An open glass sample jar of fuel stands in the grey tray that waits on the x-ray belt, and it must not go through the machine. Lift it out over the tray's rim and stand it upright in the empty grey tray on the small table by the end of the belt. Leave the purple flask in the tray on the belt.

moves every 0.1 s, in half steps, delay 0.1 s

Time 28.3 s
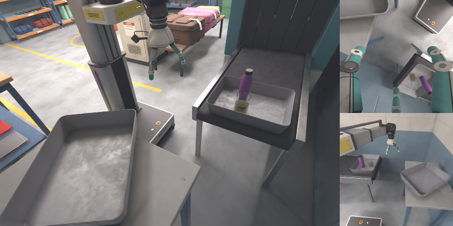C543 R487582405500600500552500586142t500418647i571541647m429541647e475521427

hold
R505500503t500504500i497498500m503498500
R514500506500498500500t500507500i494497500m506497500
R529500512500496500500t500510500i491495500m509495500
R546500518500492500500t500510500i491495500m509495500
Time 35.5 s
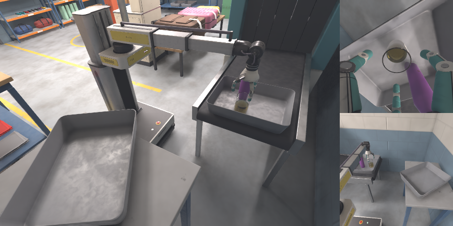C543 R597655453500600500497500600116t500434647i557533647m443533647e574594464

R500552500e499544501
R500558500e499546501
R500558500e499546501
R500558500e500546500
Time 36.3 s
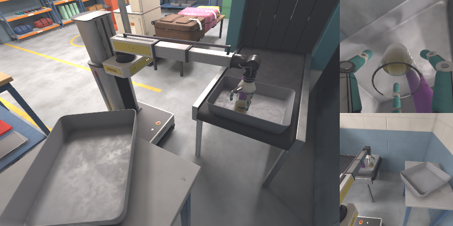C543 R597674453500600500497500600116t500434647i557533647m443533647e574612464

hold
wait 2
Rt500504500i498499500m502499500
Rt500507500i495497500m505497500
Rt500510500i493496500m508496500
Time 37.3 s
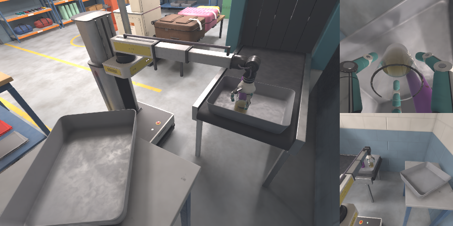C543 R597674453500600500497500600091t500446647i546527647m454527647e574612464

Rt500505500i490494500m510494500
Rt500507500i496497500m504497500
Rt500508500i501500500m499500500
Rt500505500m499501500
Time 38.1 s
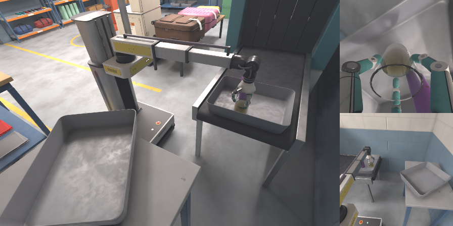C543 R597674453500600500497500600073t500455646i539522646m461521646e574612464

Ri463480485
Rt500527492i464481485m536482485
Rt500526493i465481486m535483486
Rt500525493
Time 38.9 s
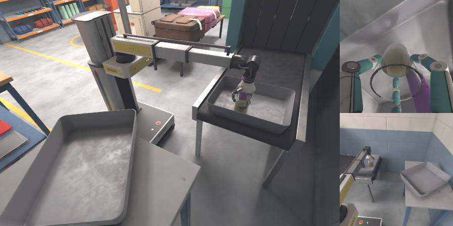C543 R597673453500600500497500600072t500456646i539522646m462521646e574612465

R500466500e500468500
R500458500e500460500
R499450501t500524494m534484487e499456501
R500442500e500454500
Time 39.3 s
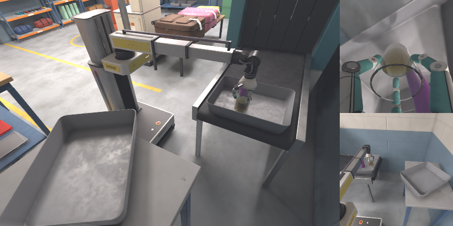C543 R597666453500600500497500600072t500456646i539522646m462521646e574605465

R500436500e500454500
R500436500e500454500
R499438501e499454501
R499436501e499454501
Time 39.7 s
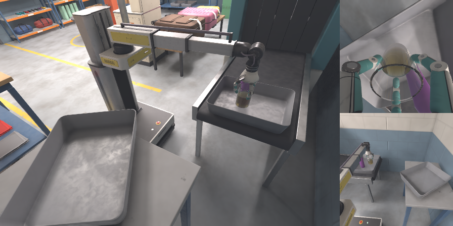C543 R597656453500600500497500600072t500456646i539522646m462521646e574595465

R500438500e500454500
R500438500e500454500
R499438499e500454500
R499438499e497454500
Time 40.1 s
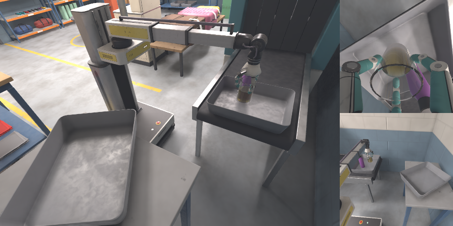C543 R597646453500600500497500600072t500456646i539522646m462521646e574585465

R500438500e500454500
R499438501i466483487m534485487e499454501
R499438501e499454501
R500438500e500454500
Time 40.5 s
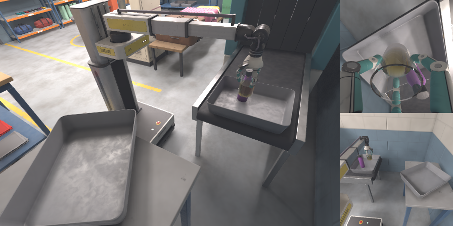C543 R597636453500600500497500600072t500456646i539522646m462521646e574575465

R500438500e500454500
R500438500e499454501
R499436501e499454501
R500438500t500523494i466484488e499454501
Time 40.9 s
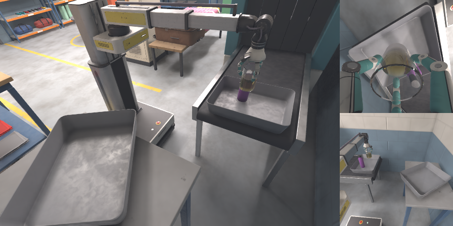C543 R597626453500600500497500600072t500456646i539522646m462521646e574565465

R500438500e499454501
R500438500e500454500
R499438501e499454501
R499438501e499454501
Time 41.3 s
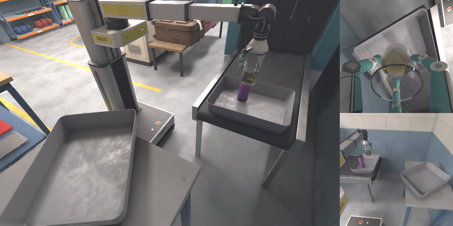C543 R597616453500600500497500600072t500456646i539522646m462521646e574555465

R497438500e499454501
R499438499e499454499
R500444500e500454500
R500452500e500456500
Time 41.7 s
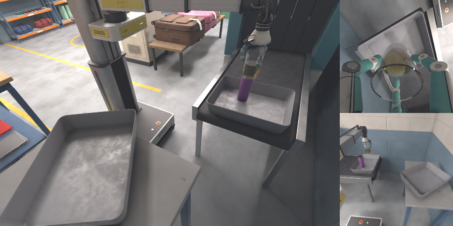C543 R597606453500600500497500600072t500456646i539522646m462521646e574545465

R499464501e499468501
R499480501
R500494500
hold
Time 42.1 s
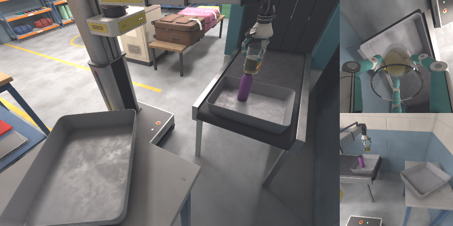C543 R597599453500600500497500600072t500456646i539522646m462521646e574538465

hold
hold
R493498498
R486498494500502500500
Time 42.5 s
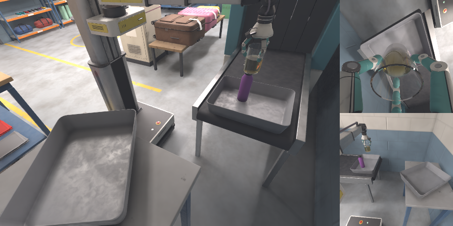C543 R597600453500600500497500600072t500456646i539522646m462521646e574538465

R473498484500504500500i465484487m535486487
R462498478500506500500
R446498470500508500500
R434498462500510500500
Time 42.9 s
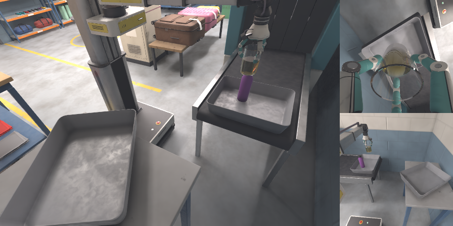C543 R591600449500600500500500600072t500456646i539522646m463522646e570538462

R421498453500512500500
R412498447500514500500
R407498444500516500500i465485488m534486488
R404498444499516501500
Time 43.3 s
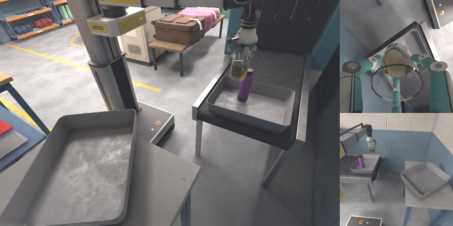C543 R574600439500600500510500600072t500456646i539522646m463522646e555538454

R404498444499516501500
R404498444500514500500
R403500442500514500500
R403500442500516500500
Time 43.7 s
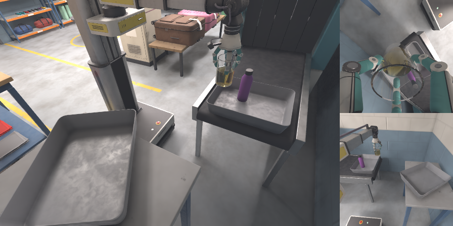C543 R553599427500600500520500598072t500457646i539523647m463522646e536538444

R404500444499516501500
R404500444499516501500
R404500444500516500500
R404500444500514500500
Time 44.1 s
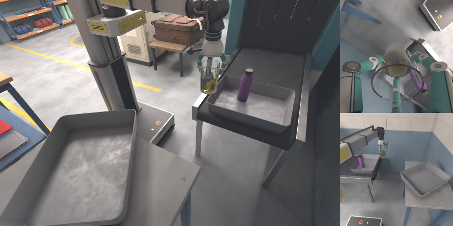C543 R533599414500600500532500595072t500457646i539523647m463522646e518538434

R404500444500514500500t500521495
R404500444499516501500
R404500444499516501500
R404500444500516500500
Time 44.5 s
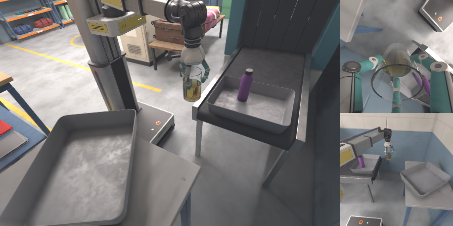C543 R513599402500600500542500591072t500457646i539523647m463522646e500538424

R406500442500516500500
R406500442500514503500
R404500444500514503500
R404500444500516500500
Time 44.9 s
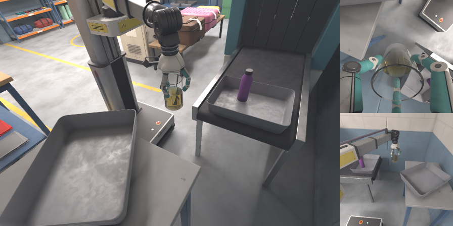C543 R493599390500600500552500585072t500457646i539523647m463522646e483538413

R404500444500516500500
R404500444500516500500
R404500444499516501500
R404500444499516501500
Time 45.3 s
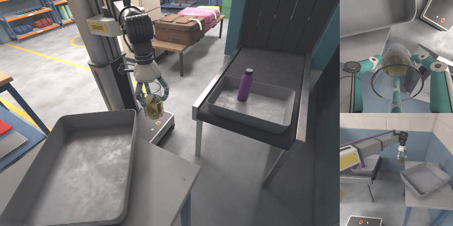C543 R470600376500600500563500578072t500457646i539523647m463522646e461538400

R404500444499514501500
R406500442500514500500
R404500444500516500500
R404500444500516500500
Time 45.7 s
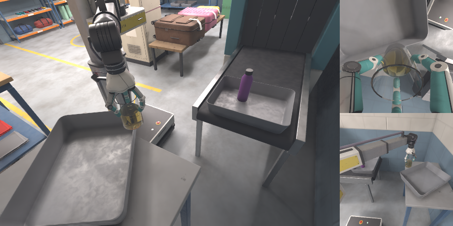C543 R452599365500600500570500571072t500457646i539523647m463522646e448538391

R404500444499516501500
R406500442499514501500
R407500444500514500500
R410500447500514500500
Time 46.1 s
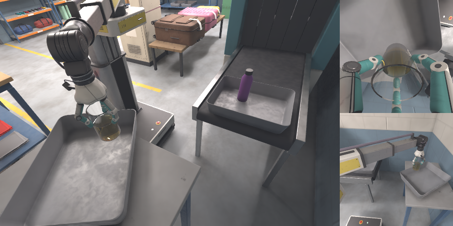C543 R432600353500600500578500563072t500457646i539523647m463522646e430538380

R418500453500514500500
R429500459499512501500
R444500467499510501500
R455498473500508500500t500520495i465485488m534486488
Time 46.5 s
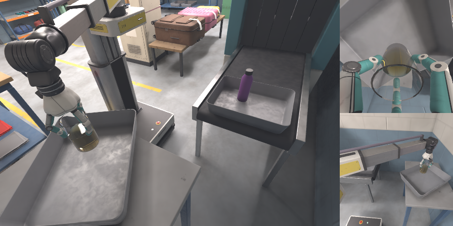C543 R415600343500600500583500555072t500457646i539523647m463522646e415538369

R471498483
R481498490501502501500
hold
hold
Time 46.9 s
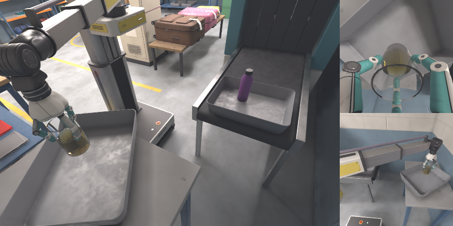C543 R409599339500600500585500553072t500457646i539523647m463522646e408538365

hold
R500500500
hold
R500506500e499510501
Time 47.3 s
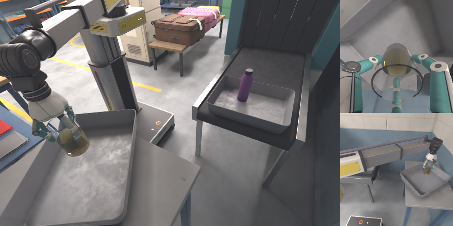C543 R409600339500600500585500553072t500457646i539523647m463522646e408538364

R501520501e499524501
R501536501e499536501
R500548500e499544501
R500554500e499546501
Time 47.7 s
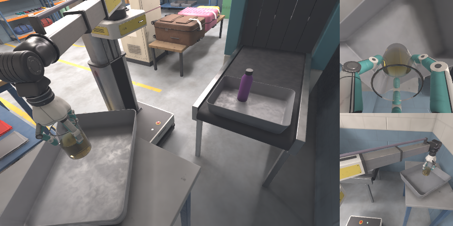C543 R409605339500600500585500553072t500457646i539523647m463522646e408542364

R500554500e499546501
R501554501e499546501
R501554501e499546501
R500556503e499546501
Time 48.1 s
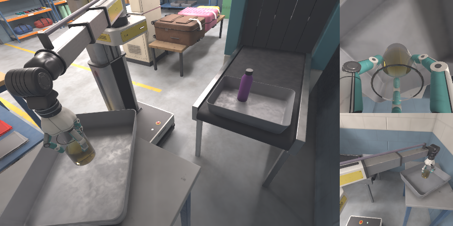C543 R409615339500600500585500553072t500457646i539523647m463522646e408552364

R499556501e499546501
R500554500e499546501
R500552500e499546501
R501542501e499546501
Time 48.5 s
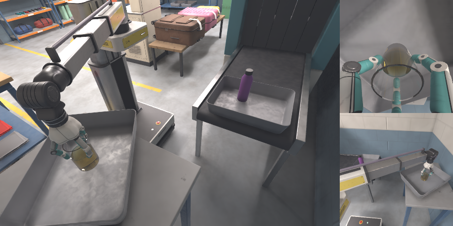C543 R409625339500600500585500553072t500457646i539523647m463522646e408562364

R501524501e499528501
Re499510501
Rt500522494i468481488m531481488
hold
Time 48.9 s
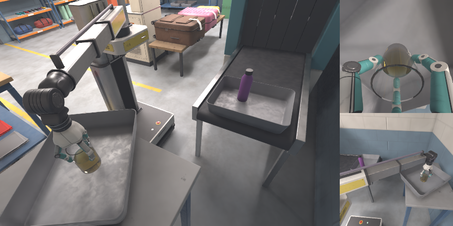C543 R409629339500600500585500553072t500457646i539523646m463522646e408568364

hold
R499502499
hold
hold
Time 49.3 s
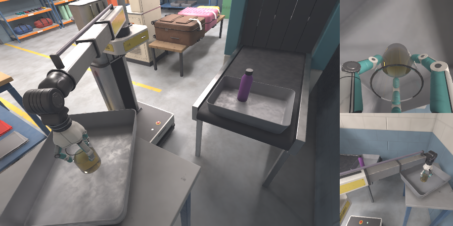C543 R409629339500600500585500553072t500456646i539522646m462521646e408568364

Rt500524494i467482488m532483488
R501504499t500521495i470484490m529485490
Rt500510498i486492497m514493497
Rt500499500i500500501m500500501
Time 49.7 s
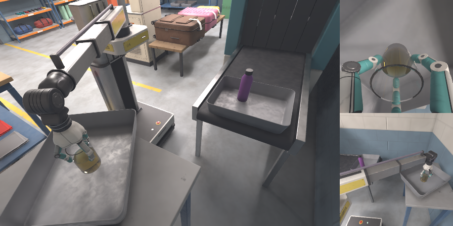C543 R409629339500600500585500553072t500456646i539522646m462521646e408568364

R500504497
Ri500501500m499500500
Rt500499500i499500500
Rt500498500i500500499m499501500
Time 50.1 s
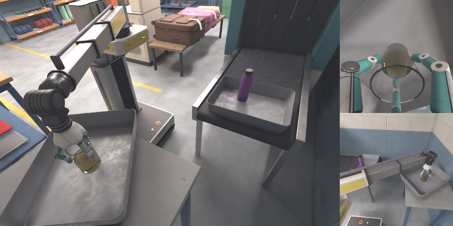C543 R409630339500600500585500553076t500454646i541524647m460522647e409568364

Rt500494500i504502500m495503500
Rt500492500i508504500m491506500
Rt500490501i510506500m490507500
Rt500489501i510506500m490507500
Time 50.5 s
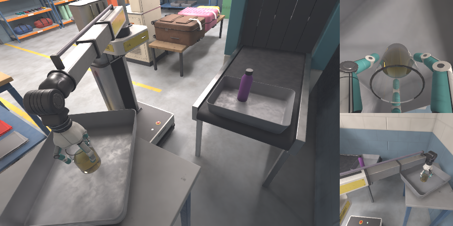C543 R409630339500600500585500553089t500448646i546526647m455525647e409568364

Rt500489500i509506500m491506500
R500500500t500489500i509506500m490506500
R500494500t500489500i509506500m490506500
R500482500t500489500i510506500m490506500e499482501
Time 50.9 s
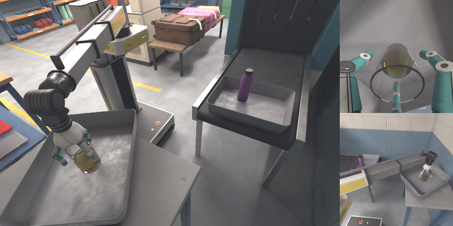C543 R409630339500600500585500553116t500434647i557533647m443533647e409568364

R500466500t500489500i510506500m490506500e499468501
R500454500t500490500i509505500m491505500e499458501
R500444500t500493500e499454501
R500440500e499454501
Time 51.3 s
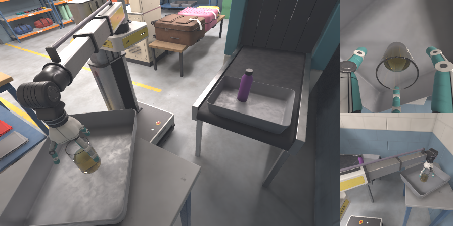C543 R409622339500600500585500553142t500420647i570541647m431540647e408562364

R500442500e499454501
R500442500e499454501
R500442500e500454503
R501442501e500454503
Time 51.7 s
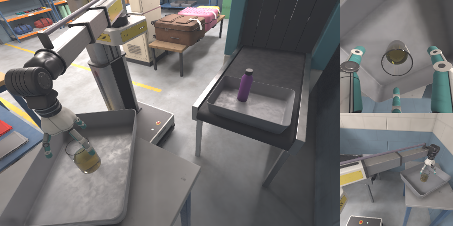C543 R409612339500600500585500553142t500418647i571541647m429541647e408552364

R501440501e500454503
R500442500e499454501
R500450500e499454501
R500466500e499466501
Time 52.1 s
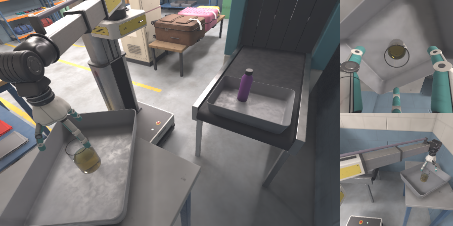C543 R409602339500600500585500553142t500418647i571541647m429541647e409542364

hold
hold
hold
hold
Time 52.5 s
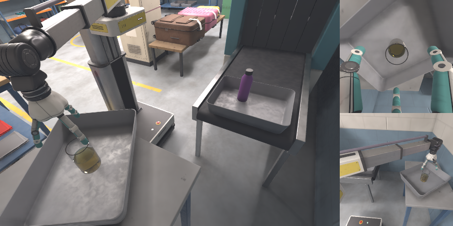C543 R409599339500600500585500553142t500418647i571541647m429541647e408538364

hold
hold
hold
hold
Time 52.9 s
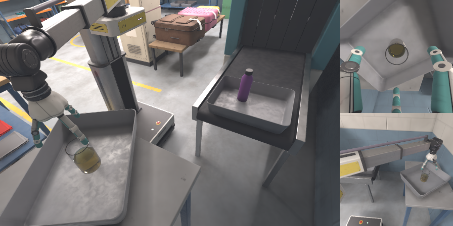C543 R409599339500600500585500553142t500418647i571541647m429541647e408538364

hold
hold
hold
hold
